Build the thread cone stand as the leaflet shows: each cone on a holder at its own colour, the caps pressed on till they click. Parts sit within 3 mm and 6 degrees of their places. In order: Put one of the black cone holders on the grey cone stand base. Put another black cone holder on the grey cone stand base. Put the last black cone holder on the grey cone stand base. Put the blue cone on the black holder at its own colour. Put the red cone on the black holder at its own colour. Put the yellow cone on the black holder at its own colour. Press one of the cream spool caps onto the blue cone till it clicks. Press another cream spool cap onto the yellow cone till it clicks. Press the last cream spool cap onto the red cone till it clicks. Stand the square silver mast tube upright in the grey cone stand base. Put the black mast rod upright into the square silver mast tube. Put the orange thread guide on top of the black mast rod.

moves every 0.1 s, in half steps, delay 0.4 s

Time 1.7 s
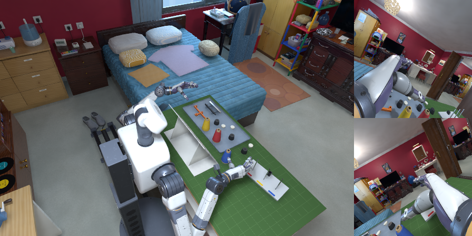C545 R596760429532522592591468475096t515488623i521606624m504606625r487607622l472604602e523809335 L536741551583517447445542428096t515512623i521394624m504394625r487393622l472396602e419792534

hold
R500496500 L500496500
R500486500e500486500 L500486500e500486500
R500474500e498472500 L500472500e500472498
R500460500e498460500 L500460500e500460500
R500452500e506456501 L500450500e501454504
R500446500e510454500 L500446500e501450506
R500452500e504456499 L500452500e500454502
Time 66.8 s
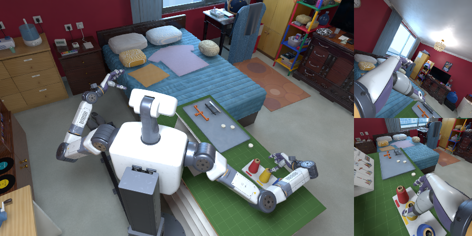C545 R649778436441579515524500597051t515501625i515591626m506543574r490540566l479539559e605745364 L429704530595517527518542411096t515512623i521394624m504394625r487393622l472396602e364755433

R487520604502574500500t501511499i501490499m500500499r500500498l500500499
R486532598504570501500t500497500i500502500m500500501r500500501l500500501
R487544589504568499500
R489560579504568499500
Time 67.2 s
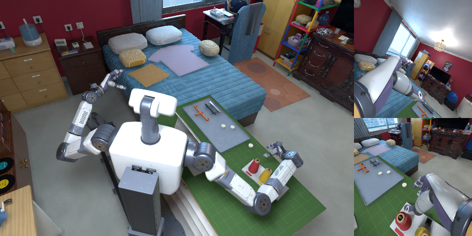C545 R647777458452579538563500578036t515512624i515582625m506543574r490540566l479539559e599751362 L429704530595517527518542411096t515512623i521394624m504394625r487393622l472396602e364755433

R490572573502570500500e411594610
R488584563502568500500e397582619
R489590555502564500500e394564617
R489584540500546500500e418538591
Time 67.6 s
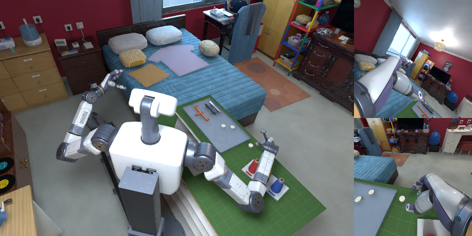C545 R646784479476578558592500538031t516515624i515579625m506543574r490540566l479539559e594760370 L429704530595517527518542411096t515512623i521394624m504394625r487393622l472396602e364755433

R491570528500526500500
R496544513
R499520504
hold
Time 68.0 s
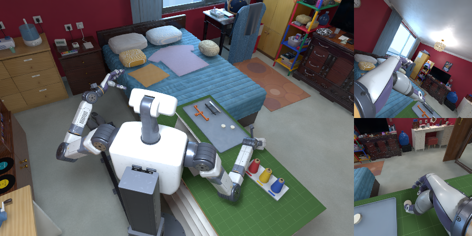C545 R645799493505576564600500492034t515513624i515581625m506543574r490540566l479539560e575776392 L429704530595517527518542411096t515512623i521394624m504394625r487393622l472396602e364755433

hold
hold
R500516500t500506500i500495500
R500528498498502500500
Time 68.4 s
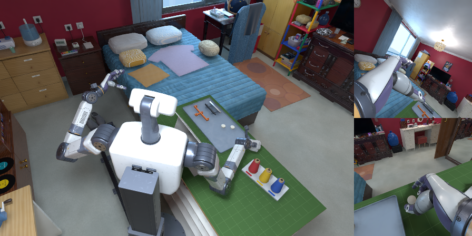C545 R644809497512576564598500481035t515513624i515581625m506543574r490540566l479539560e569779400 L429704530595517527517542411096t515512623i521394624m504394625r487393622l472396602e364755433

R500532498i500495500
R500526500500500500500t500504500i500495500
R500520500t500504500i500495500
R500512500i500495500
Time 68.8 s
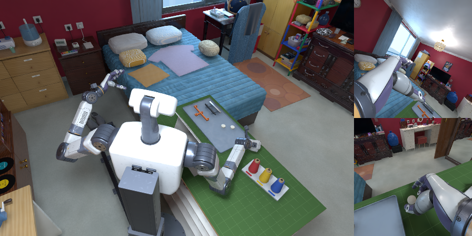C545 R644810497512576563598500481033t516514624i515580625m506543574r490540566l479539560e569779401 L429704530595517527518542411096t515512623i521394624m504394625r487393622l472396602e364755433

Rt499504500i499495500
Rt499504500i499495500
Rt500504500i500495500
Rt500504500i500494500
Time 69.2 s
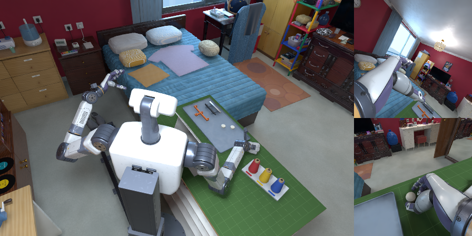C545 R644816496512577563598500481023t516520624i515573625m506543574r490540566l479539560e567779401 L429704530595517527518542411096t515512623i521394624m504394625r487393622l472396602e364755433

Rt500504499i501495499
Rt501511497i502488496m500500498r500500497l500500498
Rt502519495i503482494m500500497l501500497
Rt502520494i503481494m500500497r500500497
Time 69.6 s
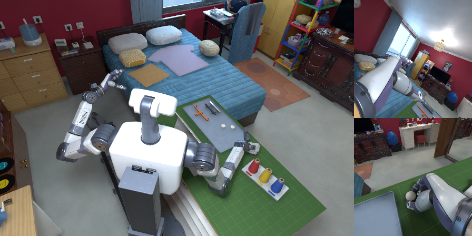C545 R644816496512577563598500481017t515524625i515568626m506543574r490540566l479539560e567779401 L429704530595517527518542411096t515512623i521394624m504394625r487393622l472396602e364755433

Rt502521494m500500497r500500497l501501497
R501484494m500500497r500500497
R505454481i502481494m500500497r500500497l500500498
R508426464500504500500t502519495m500500497r500500497l500500498e515498467
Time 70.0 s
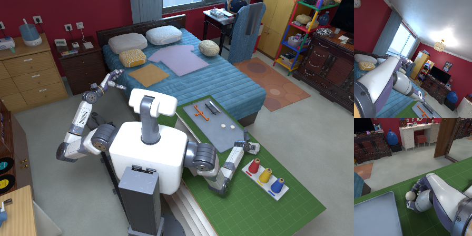C545 R644816496512577563598500481015t515525624i516566625m506544572r490540564l479539557e567779401 L429704530595517527518542411096t515512623i521394624m504394625r487393622l472396602e364755433

R508414452500508500500e514498463
R510412441500510500500m500500497r500501497l500501498e512498461
R513418435500512500500e510498462
R515428424500512500500m500500497l500501498
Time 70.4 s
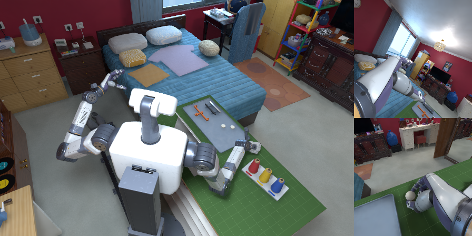C545 R645810494512577563598500480015t515525624i515566625m506544568r490540560l479540555e568779400 L429704531595517526518542411096t515512623i521394624m504394625r487393622l472396602e364755433

R516438416500512500500
R517448408500512500500m500501498r499501499l500501499
R518458404500512500500
R520470401500512500500e498494440
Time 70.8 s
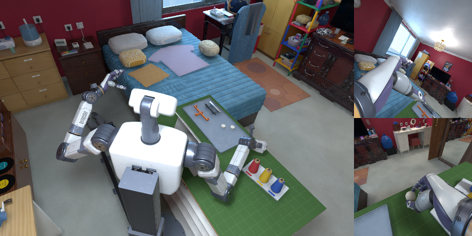C545 R647793481518576562596500473015t516525624i515566625m507544565r490541557l479541552e570779392 L429704530595517526518542411096t515512623i521394624m504394625r487393622l472396602e364755433

R521478399500512500500r500502499e493492436
R521484397498514500500e488492439
R519488397500514500500e482494442
R519490397500512500500e480492443
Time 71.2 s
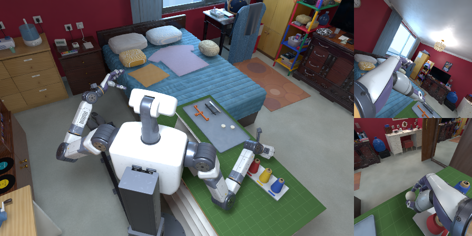C545 R651782462523576560594500465015t516525624i515566625m507545563r490542556l478542551e570779381 L429704530595517526518542411096t515512623i521394624m504394625r487393622l472396602e364755433

R519492397500512500500e478492445
R519492397500512500500e477490449
R519496399500510500500e477488449
R518500414500508500500e480486455
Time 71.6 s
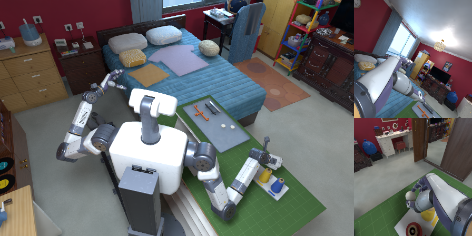C545 R655779440528576558590500456015t516525624i515566625m507545563r490543556l478542551e568777368 L429704530595517526518542411096t515512623i521394624m504394625r487393622l472396602e364755433

R513508433
R509510458
R505506483
hold
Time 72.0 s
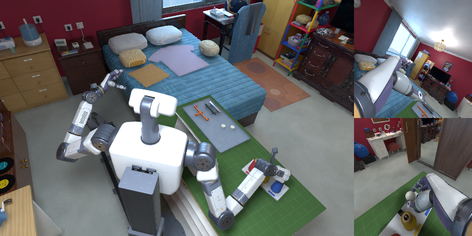C545 R659778419532576556586500450015t516525624i515566625m507545563r490543556l478542551e563775357 L429704530595517526518542411096t515512623i521394624m504394625r487393622l472396602e364755433

hold
hold
R498506500498500498500t501524493i504477492
R498514500496500499500t502534487i506468486
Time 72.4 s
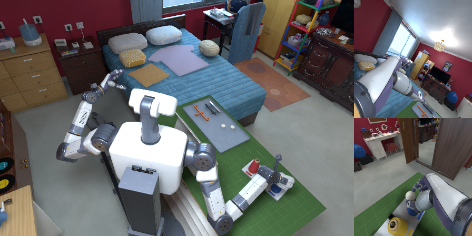C545 R661779412533576556586500448015t516525624i515566625m507545563r490543556l478542551e560773352 L429704530595517527518542411096t515512623i521394624m504394625r487393622l472396602e364755433

R500518500t502535486i506467485
R500520502t503536485i506465484
R500522500t504535486
R500524500
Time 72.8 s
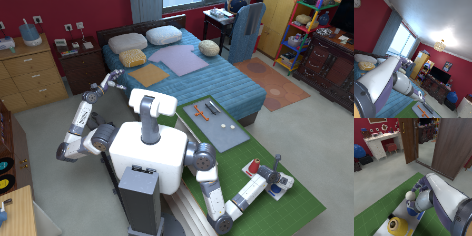C545 R660780412534577555586499448015t515526624i515566625m507545563r490543556l478542551e560773352 L429704530595517527518542411096t515512623i521394624m504394625r487393622l472396602e364755433

R500522500
R500524500
R500522500
hold
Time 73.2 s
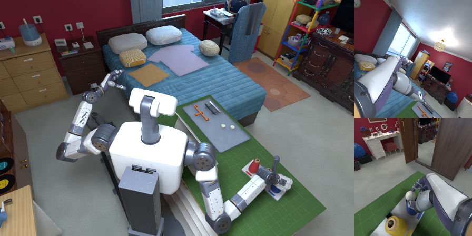C545 R661784412534577554586499448014t513526624i517566625m507545563r490543556l478542551e558774353 L429704530595517526518542411096t515512623i521394624m504394625r487393622l472396602e364755433

hold
R502508502
R500500502
R500496502t503534486i504465484
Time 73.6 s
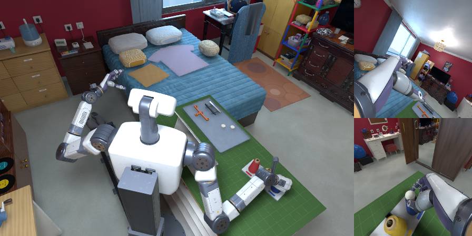C545 R660785412535576555586498449014t516527624i517566625m507545563r490543556l478542551e557775353 L428704530595516527518542411096t515512623i521394624m504394625r487393622l472396602e364755433

R500494502
hold
R500496500
Rt506534486
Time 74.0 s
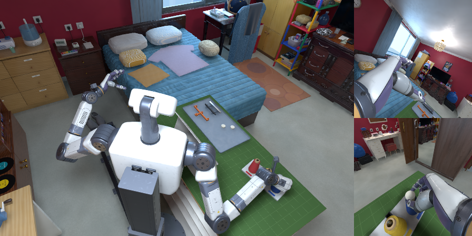C545 R660785412534577554586499448014t515527624i517566625m507545563r490543556l478542551e557775353 L429704530595517526518542411096t515512623i521394624m504394625r487393622l472396602e364755433

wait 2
R500498500t503518495i502481494
R500500500t499500500i500500501
Rt500498500i500502500
R500498500t500496500i501504500
R500496500t501490499i501510499m500499503r500499502l500499501
R499490504t501485499i500516499m500499506r500498505l501498505e507496495
R490470526t501490500i500510500m500500507r500499504l500499503
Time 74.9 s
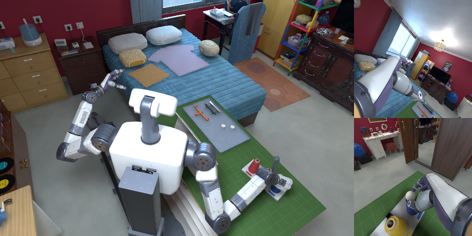C545 R661784412534577554586499449015t514526624i515567626m507545563r490543556l478542551e558775353 L429704530595517527518542411096t515512623i521394624m504394625r487393622l472396602e364755433

R482450552500496500500t500496501i499504500m500500506r500498506l501498504
R476442575500490500500m500500506r500499505l501498503
R473448590500482500500e547494528
R470462598500476500500r500500502l500500502e547492528
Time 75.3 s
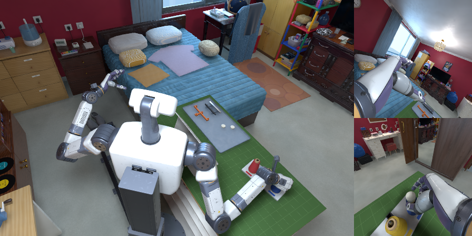C545 R660783412534577554586499448029t515516624i516577625m507544565r490542558l478541553e558774353 L429704530595517527518542411096t515512623i521394624m504394625r487393622l472396602e364755433

R469478603500474502500r500500502e542494533
R469494605500472502500l500500501e535498537
R468508607500472500500l500500501e529500538
R468522607500472500500e521502537
